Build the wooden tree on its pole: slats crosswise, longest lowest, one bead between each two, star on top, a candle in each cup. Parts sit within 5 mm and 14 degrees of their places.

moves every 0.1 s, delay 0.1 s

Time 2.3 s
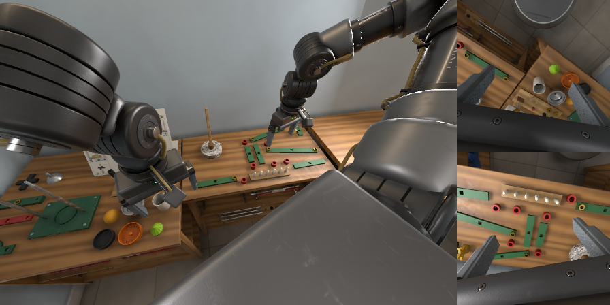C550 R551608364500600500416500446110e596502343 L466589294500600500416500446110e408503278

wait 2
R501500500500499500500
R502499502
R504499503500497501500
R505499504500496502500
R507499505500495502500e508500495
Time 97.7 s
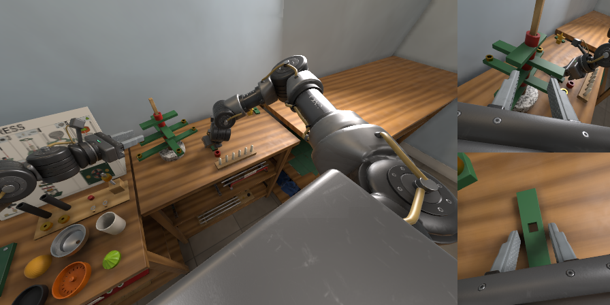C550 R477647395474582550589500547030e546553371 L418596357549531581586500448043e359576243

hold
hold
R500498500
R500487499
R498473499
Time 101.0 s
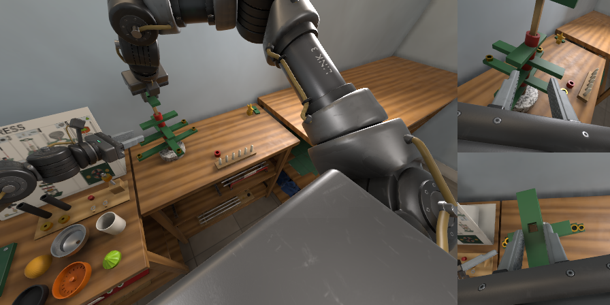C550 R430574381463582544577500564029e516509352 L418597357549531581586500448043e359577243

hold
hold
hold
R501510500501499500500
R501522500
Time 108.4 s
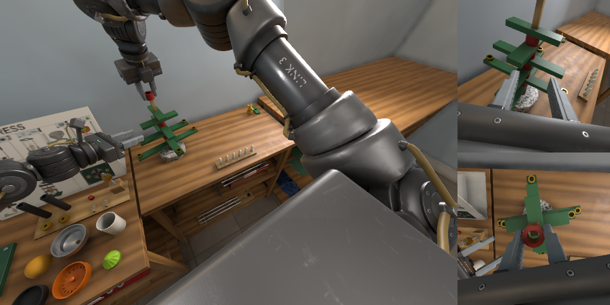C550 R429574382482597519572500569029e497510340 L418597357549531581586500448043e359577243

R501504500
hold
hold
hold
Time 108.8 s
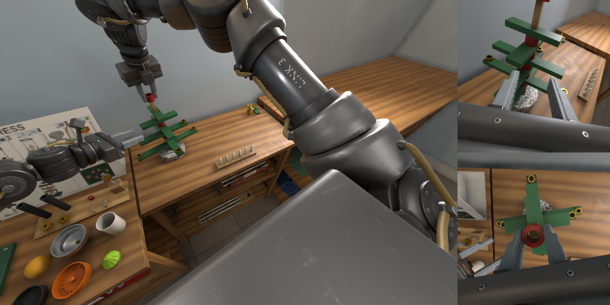C550 R429575382482597519572500569029e497510340 L418597357549531581586500448043e359577243

hold
hold
R500508500
R500517500
R501525500
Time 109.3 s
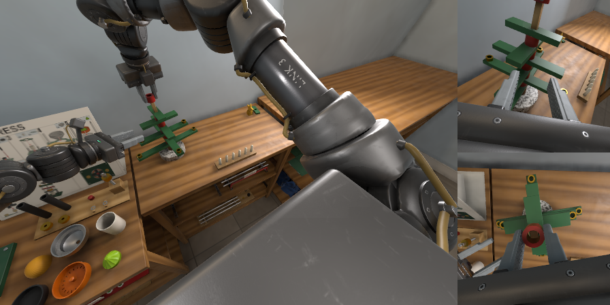C550 R429578383482597519572500569029e497511342 L418596357549531581586500448043e359577243

R501526501
R500521500
R500514499
R500506499
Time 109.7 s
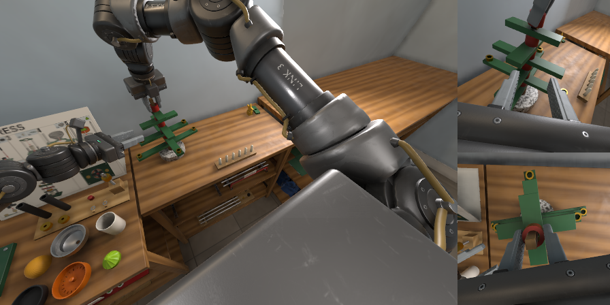C550 R429587382482597519572500569029e499515345 L418597357549531581586500448043e359577243

hold
hold
R500500500500500500514
hold
R500500501
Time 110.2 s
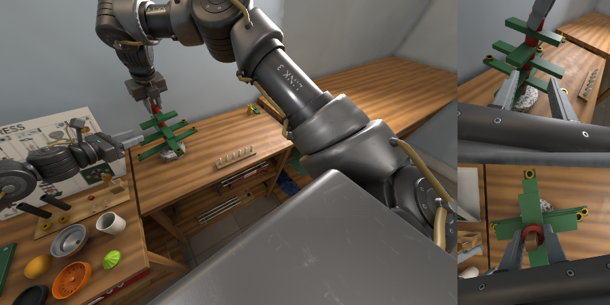C550 R429587382482597519572500569032e499516345 L418597357549531581586500448043e359577243

hold
R501499500
R503491497
R507483495501502501500
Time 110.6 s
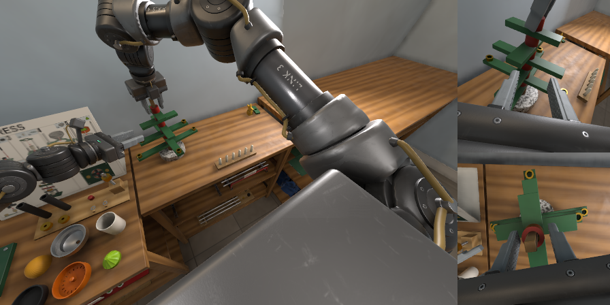C550 R430586382482597519572500569043e499515345 L418597357549531581586500448043e359577243

R514483493503508502500
R522488491504515503500
R531494489506521504500e533483511
R535497488508525505500e531479506
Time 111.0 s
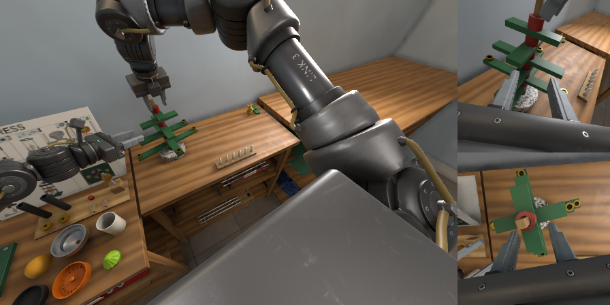C550 R437581379483595527583499555043e509509348 L418597357549531581585500448043e359577243

R531499489507523504500e522480499
R523499492505517503500e511484495
R512500496503509501500e504490495
hold
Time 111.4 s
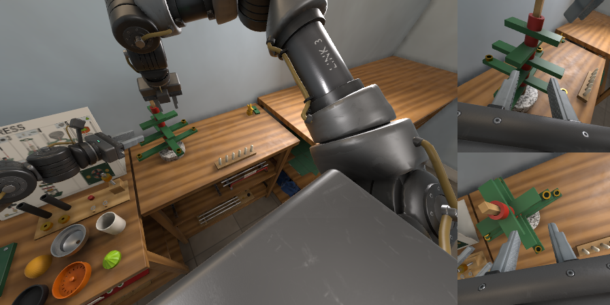C550 R447581376486591539594500533043e516502348 L418597357549531581586500448043e359577243

hold
R500500500
hold
B500500504
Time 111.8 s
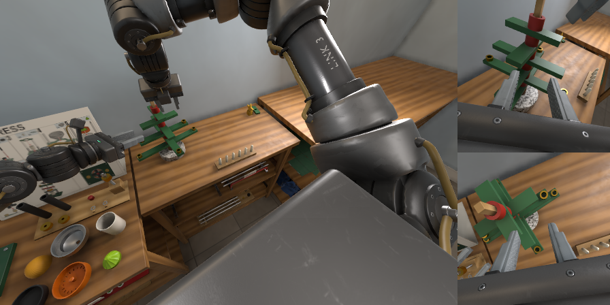C550 R447581376487591539594500533043e515502348 L418597357549531581586500448043e359577243

B500500517
R499500499 B500500536
L498500498 B500500553
R496499497 B500500564
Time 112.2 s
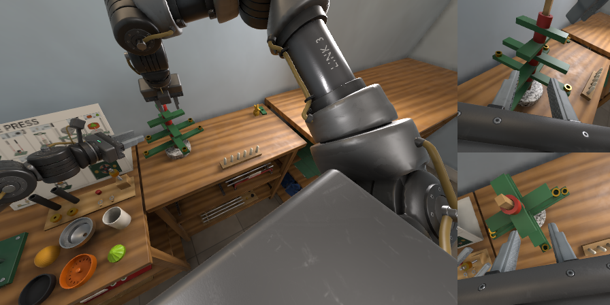C550 R447581375486591539594500533043e515502347 L418597357549531581586500448043e358577243

B500500568
L500499499500499500500 B500500566
B500500558
B500500544
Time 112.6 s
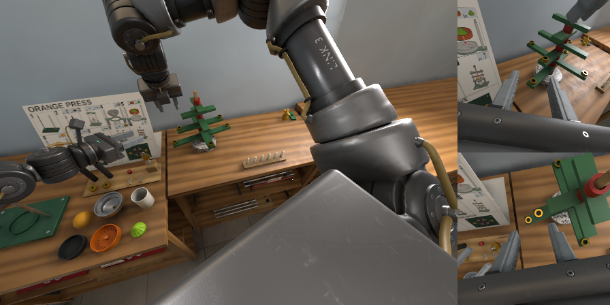C550 R447581375487591539594500533043e515502347 L418597357549531582586500449043e359577243

L501500501 B500500526
R502500501
R504500502 L503500502500501500500
hold
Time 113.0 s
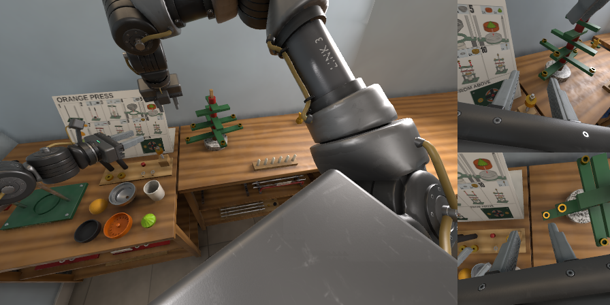C550 R447581376487591539594500533043e515502347 L418597357549531581586500448043e359577243

hold
hold
hold
L500500500
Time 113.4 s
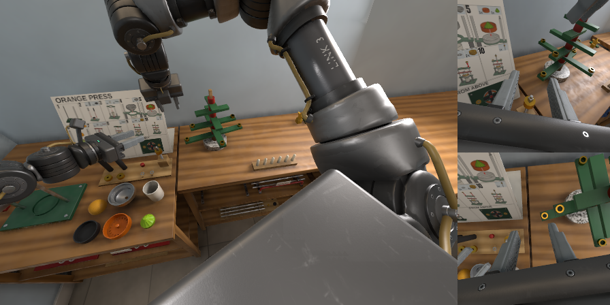C550 R447581376487591539594500533043e516502348 L418597357549531581586500448043e359577243

hold
R500500500
hold
hold
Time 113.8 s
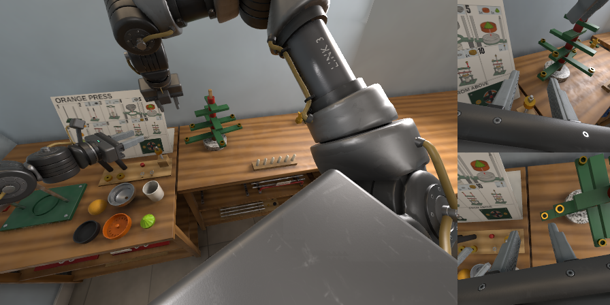C550 R447581376487591539594500533043e515502347 L418597357549531581586500448043e359577243

R514500503500501500496
R530500506500503500500
R548499510500505500500
R559499512500506500500e548487508
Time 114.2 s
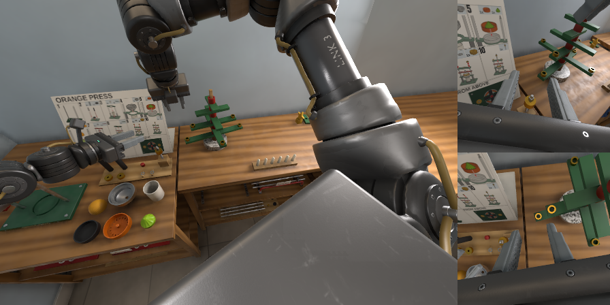C550 R457581378488591539595500530039e524502351 L418597357549531581586500448043e359577243

R565499514500507500500e555486505
R567500514500507500500e558491506
R566500516499506500500e560500508
R566501518499504500500e560504506
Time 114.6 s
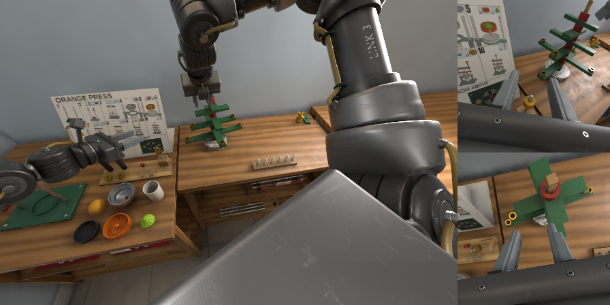C550 R486581385491591540598500521039e547498354 L418597357549531581586500448043e359577243

R566501521500504499500
R564501522500503499500
R562501524
R563502525500502500500
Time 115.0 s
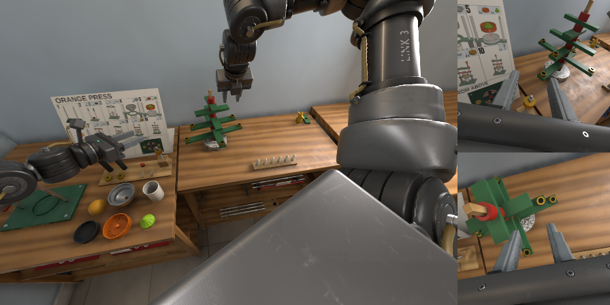C550 R509581392493591540598500518039e571503354 L418597357549531581586500448043e359577243

R562502527e555518492
R562501528e552522491
R561501528
R562501527
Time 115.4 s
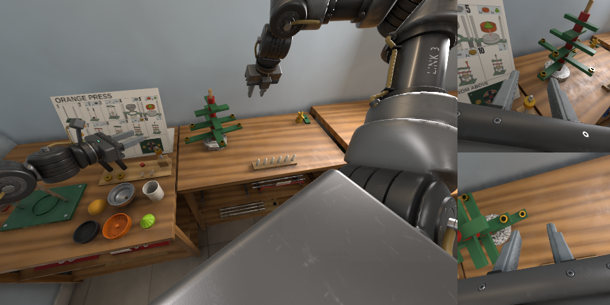C550 R533582403493591540599500517039e593512351 L418596357549531581586500448043e359577243

R562502527500501499500
R561502527
R562501528e529519488
R561501528501501500500e524516489
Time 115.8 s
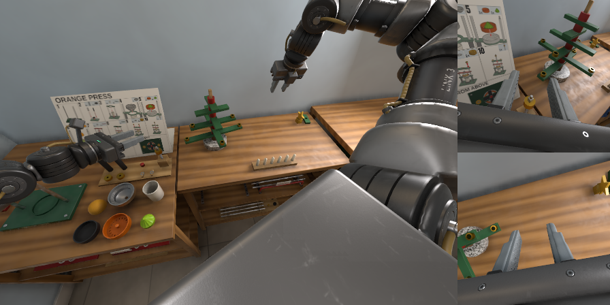C550 R558583414493592540599500516039e607521346 L418596357549531581586500448043e359577243

R561501528
R561501528
R562501528
R561501528501501499500e502510502
